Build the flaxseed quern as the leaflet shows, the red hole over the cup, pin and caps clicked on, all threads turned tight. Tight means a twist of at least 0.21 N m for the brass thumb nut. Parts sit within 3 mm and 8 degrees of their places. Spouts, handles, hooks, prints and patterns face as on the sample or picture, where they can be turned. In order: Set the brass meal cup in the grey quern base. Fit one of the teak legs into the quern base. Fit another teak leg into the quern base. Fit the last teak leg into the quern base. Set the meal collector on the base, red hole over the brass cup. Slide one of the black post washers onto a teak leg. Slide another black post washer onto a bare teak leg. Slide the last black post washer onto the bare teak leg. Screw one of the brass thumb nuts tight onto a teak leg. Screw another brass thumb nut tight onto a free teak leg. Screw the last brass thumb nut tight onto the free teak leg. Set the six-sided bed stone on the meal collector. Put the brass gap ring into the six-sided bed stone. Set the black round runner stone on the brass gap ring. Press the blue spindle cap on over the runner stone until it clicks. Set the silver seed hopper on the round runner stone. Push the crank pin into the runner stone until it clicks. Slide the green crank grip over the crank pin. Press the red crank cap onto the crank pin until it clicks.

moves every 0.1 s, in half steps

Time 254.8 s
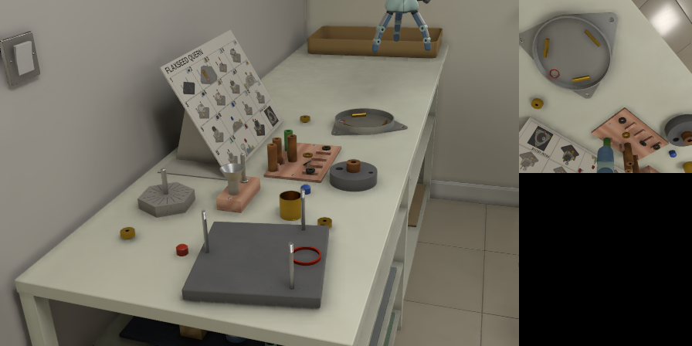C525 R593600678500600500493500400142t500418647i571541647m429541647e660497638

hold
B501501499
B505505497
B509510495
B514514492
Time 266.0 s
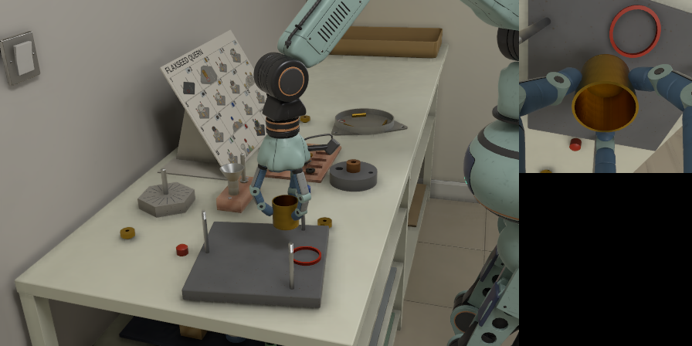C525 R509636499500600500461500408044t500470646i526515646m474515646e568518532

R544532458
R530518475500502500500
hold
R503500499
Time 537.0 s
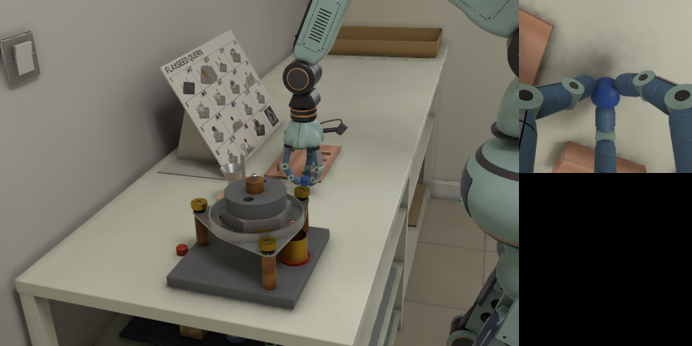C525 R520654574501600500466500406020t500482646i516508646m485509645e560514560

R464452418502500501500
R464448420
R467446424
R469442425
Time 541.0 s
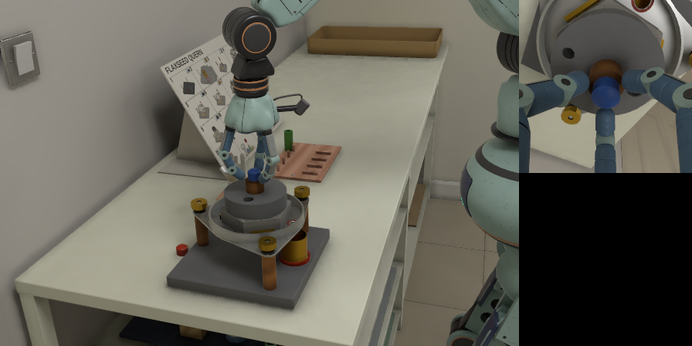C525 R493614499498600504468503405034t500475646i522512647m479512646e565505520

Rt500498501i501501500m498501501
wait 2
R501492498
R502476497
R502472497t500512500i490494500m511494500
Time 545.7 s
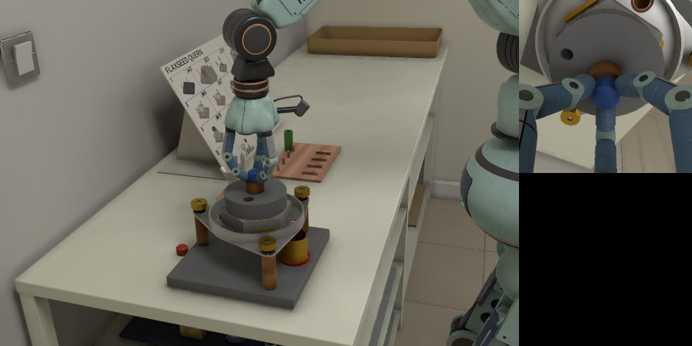C525 R493615499498600504468504405019t500482646i515509646m485509646e565506520

Ri491495496
R500496500i492495496
R500494500
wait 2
Rt500506498i493496497m507495497
Rt500502499i498499499m502498499
Rt500499500i501501500m499501500
Rt500497500i503502500m497502500
Rt500495500i504502500m496503500
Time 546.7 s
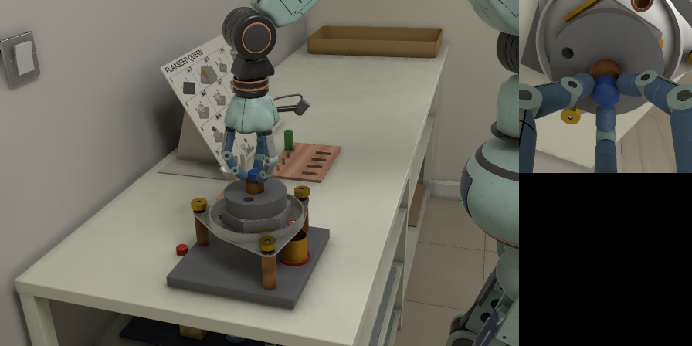C525 R493614499498600504468503405023t500480647i517510646m484510646e565505520

Rt500494500i505503500m494503500
hold
hold
hold
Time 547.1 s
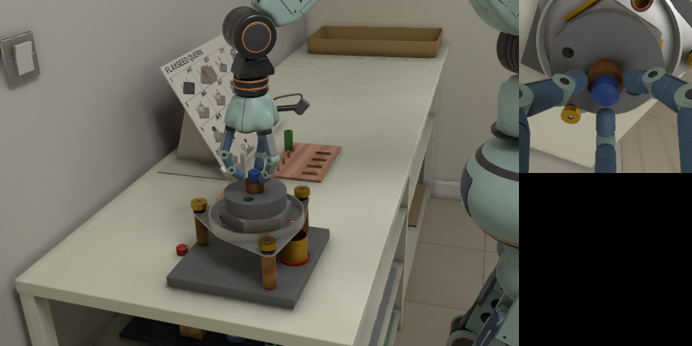C525 R493614499498600504468503405035t500474647i522513646m478513646e565505520

hold
R500498500
R500482500
R502466505500502500500t500494500i505503500m494503500
R499458534497506501500t500482500i515509500m484509500
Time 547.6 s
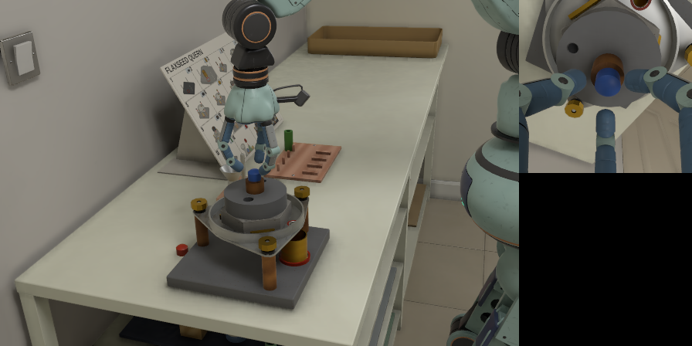C525 R493610500498600504467503406037t500473647i523513646m477513646e567504521

R494464568498512499500
R486488591498518499500i511506500
R480516597498522499500
R476532596498524499500
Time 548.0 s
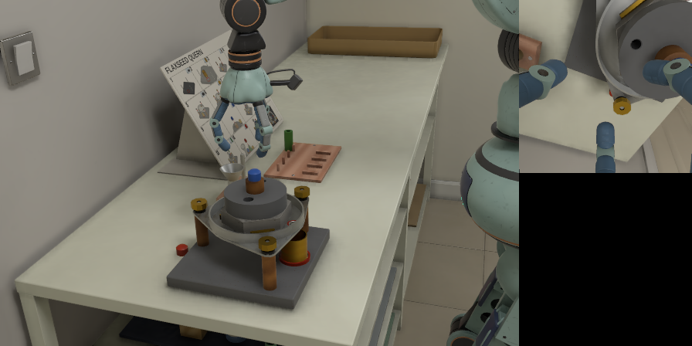C525 R491607517499600503455502410070t500457647i537521646m463521647e567502529

R473538593500524500500
R474544591500524500500
R475548589498524499500
R473552588499524502500
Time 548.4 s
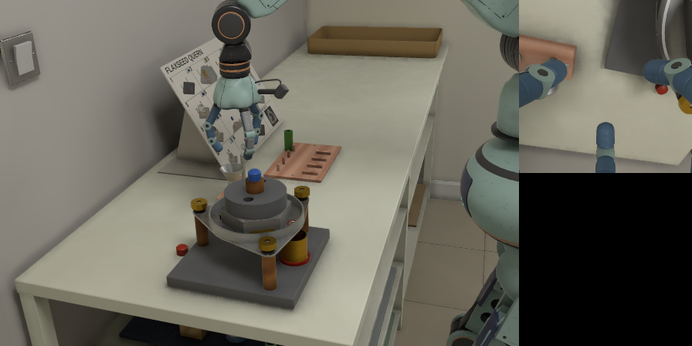C525 R484618540500600501438501422071t500456647i537521646m462522647e560509538

R474554587499524502500
R476554583500524500500
R477554581500522500500
R482546568500516500500
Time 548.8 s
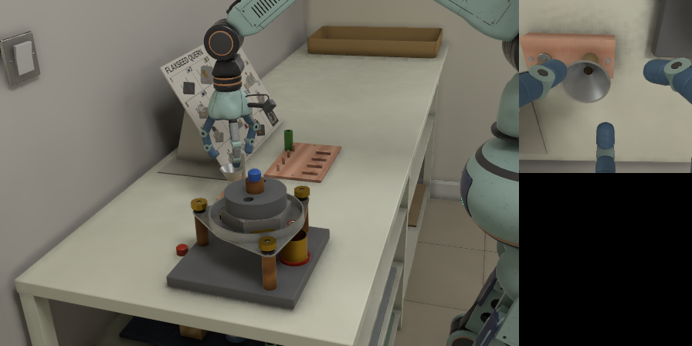C525 R480629556500600500427501432071t500456647i537521646m462522647e553519548

R487534548500510500500
R494518524
R498506508
hold
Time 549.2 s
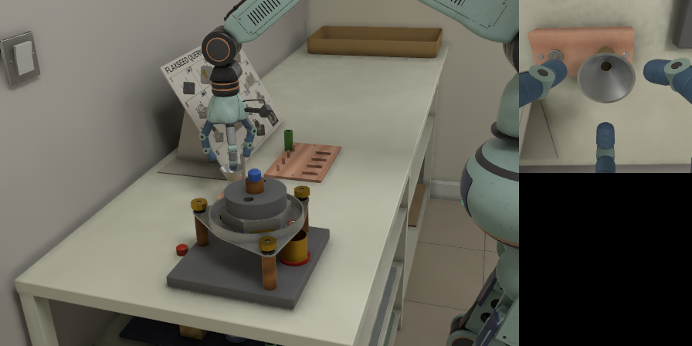C525 R478633563500600500424500435071t500456647i537521646m462522647e550524551

hold
R501522498
R502542497499500502500
R502538497
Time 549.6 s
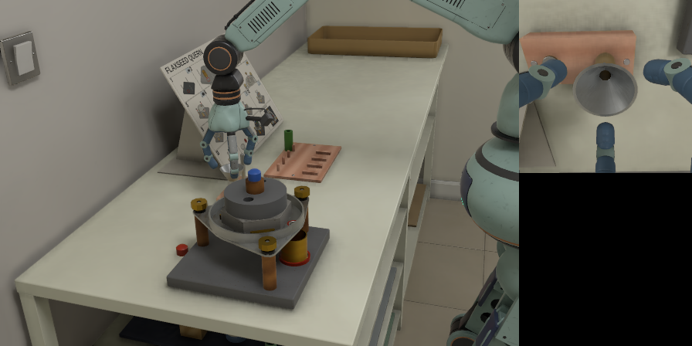C525 R478638563500600500424500435071t500456647i537521646m462522647e549526551

R500520500
R500508500
hold
Rt500506500i495497500m505497500
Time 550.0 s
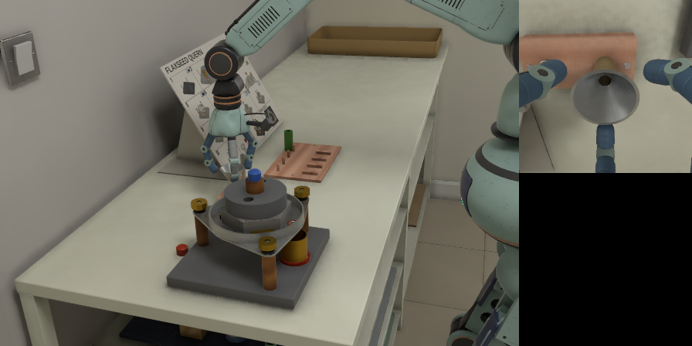C525 R478641562500600500424500435071t500457647i537521646m462522647e549527552

Rt500512500i490494500m510494500
Rt500512500i490494500m510494500
Rt500503499i496498499m504497499
Rt500503500i497499500m503498500
Rt500503499i497499499m503498499
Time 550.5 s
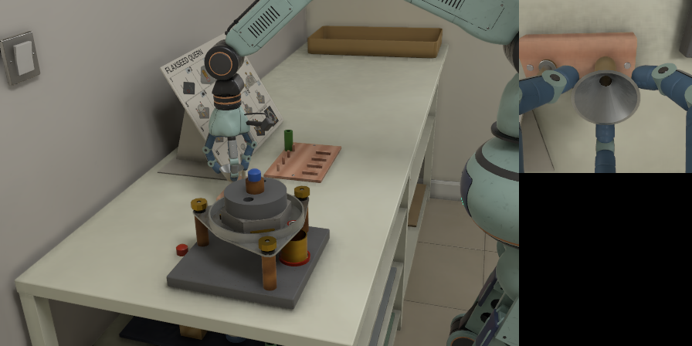C525 R478641562500600500424500435050t500467646i529516646m471516646e549527552

Rt500505499i496498499m504498499
Rt500501500i499499500m501500500
Rt500501500i497498500m504498500
hold
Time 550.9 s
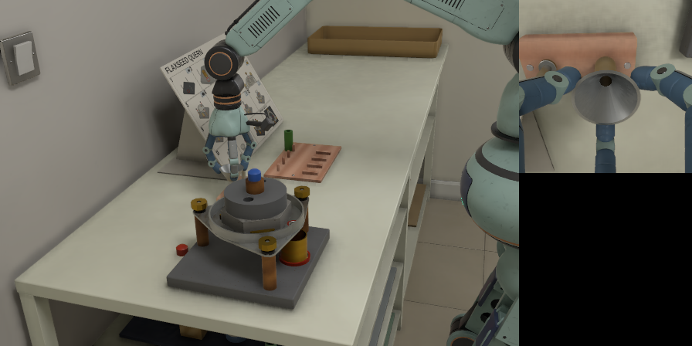C525 R478641562500600500424500435048t500469646i528516646m472516646e549527552

Rt500503499i496498499m504498499
hold
Rm503498499
hold
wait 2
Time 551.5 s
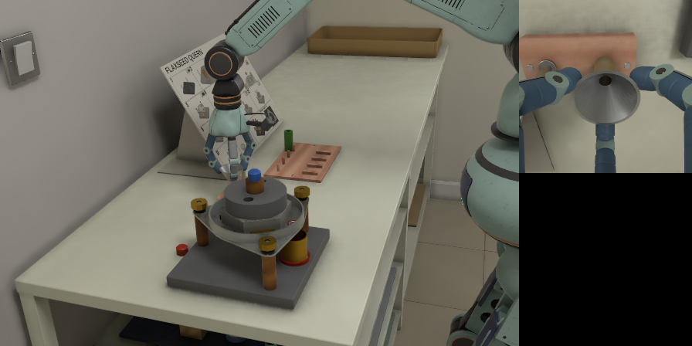C525 R478641562500600500424500435046t500469646i527516646m473515646e549527552

R500496500
R500484500
R500470500
R500466500
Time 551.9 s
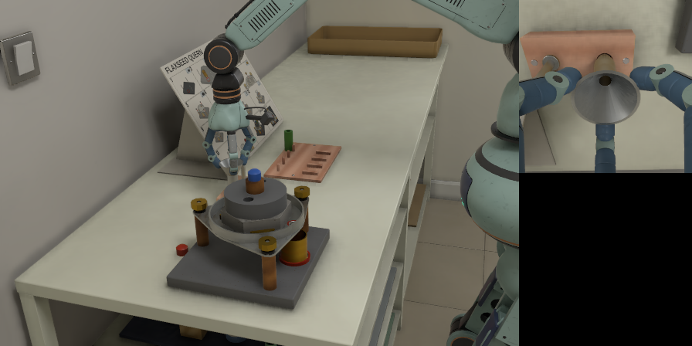C525 R478636562500600500424500435046t500469646i527516646m473515646e550525551

R500472500
R500484500
hold
R500500500
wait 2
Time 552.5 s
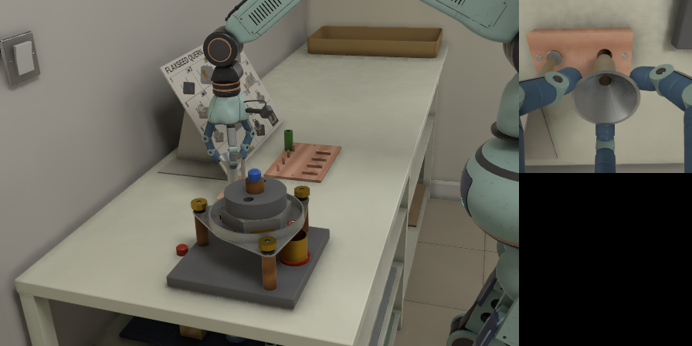C525 R478634562500600500424500435046t500469646i527516646m473515646e551523551

hold
R500484459
R499470419
R497460402
